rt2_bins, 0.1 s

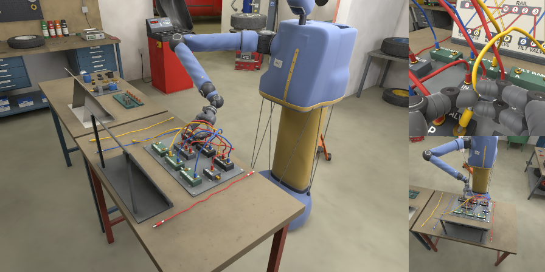R 799 -14 86, 83 34 -43, 38 -93 -1, 0, tips 0 -10 158, 15 7 160, -15 6 158. Base. Camera 1511 997 830, -52 -68 -51, -80 60 1

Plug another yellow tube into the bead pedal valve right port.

0 124 129 129 128 128 128 255 128 128 128 128 128 128 128 128 128 128 128 128
